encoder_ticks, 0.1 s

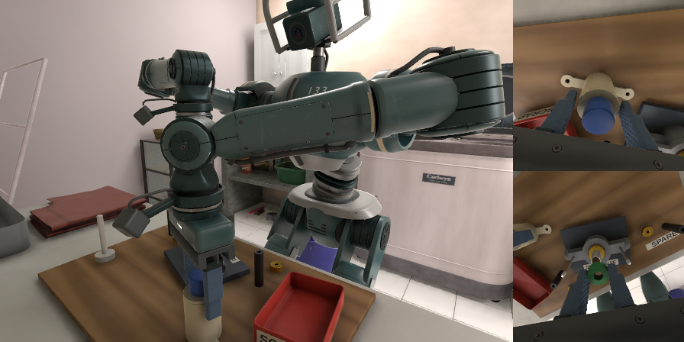R joints 106 15 -96 94 -75 87 -91, 428 0 978, 1 1 -100, -20 -98 -1, 26. L joints 96 30 -104 82 -83 80 -142, 525 150 874, -1 0 -100, -22 -97 0, 58. Torso joints 336. Base. Camera 714 437 1125, -70 -68 -23, -70 72 0
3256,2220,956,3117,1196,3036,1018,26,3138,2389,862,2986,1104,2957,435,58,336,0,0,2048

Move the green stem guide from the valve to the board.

3248,2275,941,3139,1183,3029,955,0,3168,2391,877,2987,1126,2991,433,28,337,0,0,2048
